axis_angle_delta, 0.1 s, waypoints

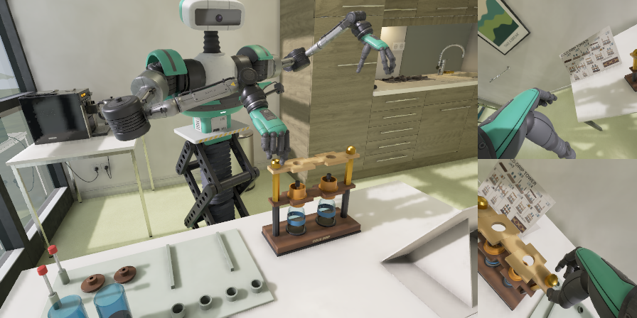R 474 -113 1031, 0 0 -100, 100 -9 0, 22, tips 15 21 124, 15 72 125, 6 43 75, -10 40 66, -21 39 60. L 410 489 1205, 0 0 -100, -100 1 0, 96, tips 15 12 123, 21 -106 124, 4 -106 125, -13 -107 122, -28 -104 102. Base. Camera 952 -597 1309, -74 55 -38, 62 79 -5

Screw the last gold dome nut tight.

right position: -0.1 0.0 -0.5; rotation: 0.28 0.96 0.06 0.5; gripper: 2.2; thumb: 0.0 0.0 0.0; index: 0.0 0.0 0.0; middle: 0.0 0.0 0.0; ring: 0.0 0.0 0.0; little: 0.0 0.0 0.0
left position: 0.0 -0.1 0.1; rotation: 0.02 -0.37 0.93 0.6
base: 0.0 0.0 0.0
